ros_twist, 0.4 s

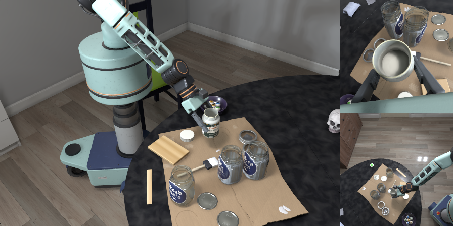R 413 -558 132, 54 -42 -73, -64 -76 -3, 62. Camera 279 -1397 861, -1 78 -62, 100 -2 -5

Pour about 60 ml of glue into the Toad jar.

twist: {linear: {x: -0.058, y: -0.159, z: 0.065}, angular: {x: 0.12, y: -0.04, z: -0.67}}
gripper: {position: 0.058}
